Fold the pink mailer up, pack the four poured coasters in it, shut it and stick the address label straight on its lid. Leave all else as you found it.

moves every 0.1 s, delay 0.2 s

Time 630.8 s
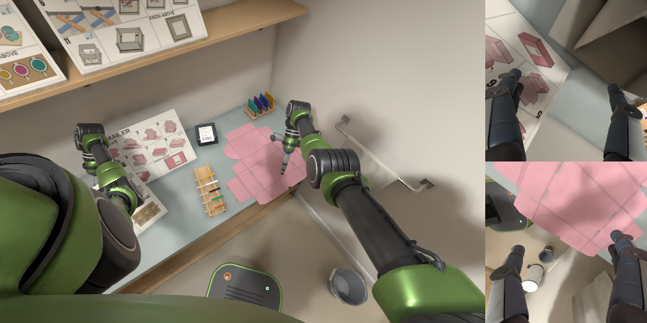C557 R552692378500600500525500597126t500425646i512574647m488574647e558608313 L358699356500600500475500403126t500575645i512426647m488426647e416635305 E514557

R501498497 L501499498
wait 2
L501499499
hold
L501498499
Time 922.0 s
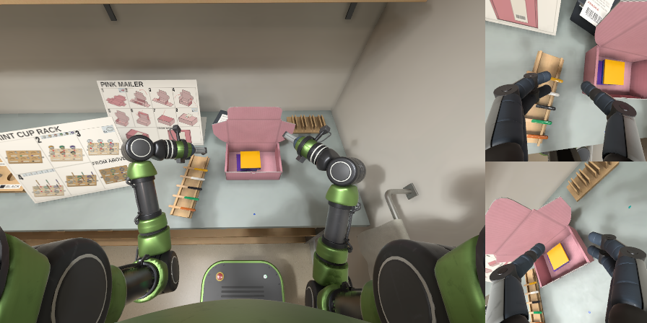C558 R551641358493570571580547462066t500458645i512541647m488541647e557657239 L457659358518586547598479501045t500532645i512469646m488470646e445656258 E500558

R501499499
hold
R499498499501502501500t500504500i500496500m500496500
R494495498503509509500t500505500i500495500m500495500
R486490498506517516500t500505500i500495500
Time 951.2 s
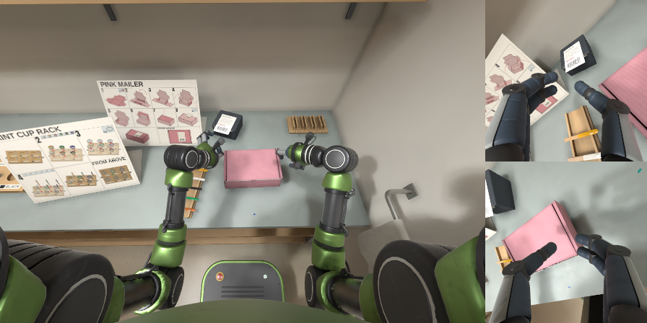C558 R548659354489587548593526474026t500478645i512521647m488523646e559657247 L475657375509541591553576461026t500522645i512479646m488479646e449657254 E500558

R540494462507483478500t500505500i500495500m500496500 L486536541513531537500
R527497463500488484500t500505500i500495500m500496500 L485531529509521525500
R515499474498493490500t500505500i500495500m500496500 L489520516
Rt500505500i500495500m500496500 L495508506502504506500
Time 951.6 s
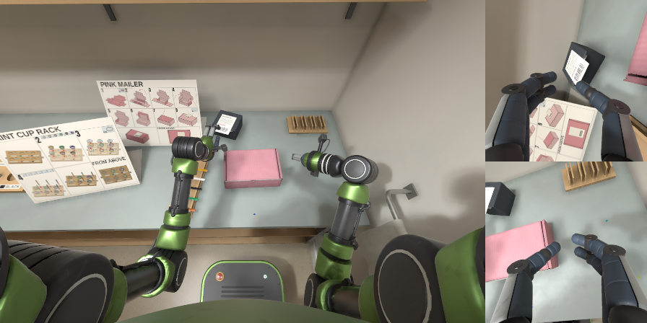C558 R562656348498578563600506496016t500484645i512515647m488519646e557657241 L474666388527534590499594465029t500524645i512478647m488478646e450655263 E500558

Rt500505500i500495500m500496500
Rt500505500i500495500m500496500 L500500500500500501500
R500499499t500505500i500495500m500496500 L500500499
Rt500504500i500495500m500496500
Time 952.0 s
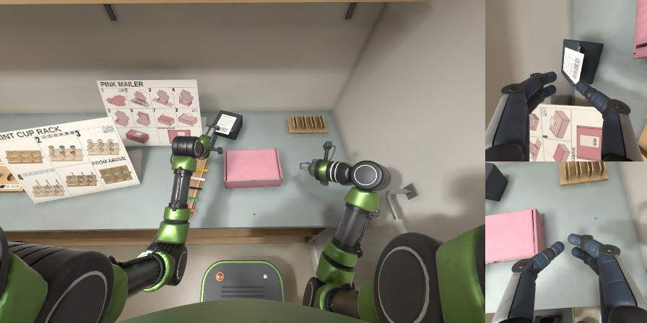C558 R565656344500578562600500500005t500490645i512510647m488514646e556657241 L473669391530534589489594468029t500524646i512478647m488478646e450655264 E500558

Rm500496500
Rm500496500
Rm500496500 L499498498
R500499498m500496500
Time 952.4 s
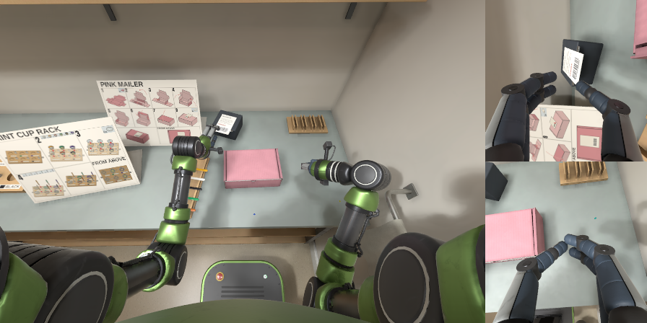C558 R565656344500579562600500500000t500494646i512505647m488510646e556657241 L473669391530534589489594468029t500524646i512478647m488478646e450655264 E500558

Rm500498500
Rt500505498i500495498m500498499
Rt500510495i500491496m500495497
Rt500515492i500488494m500491495
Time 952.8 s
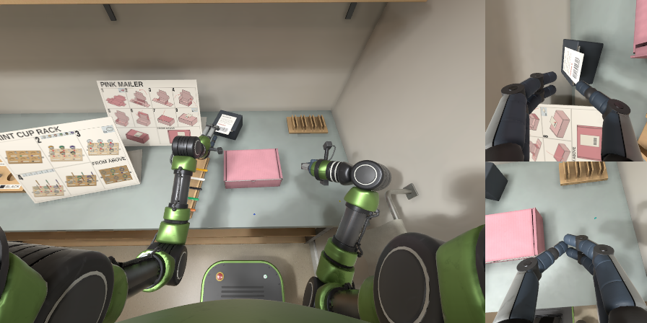C558 R565655344500579562600500500000t500495645i512505647m488506646e556657241 L472669391530534589489594468029t500524646i512478647m488478646e450655264 E500558

Rt500509496i500492497m500495498
Rt500501500i500498499m500501500
L502507504
Rt500500499i500498499m500501500 L505519512
Rt500501499i500498499 L509529521
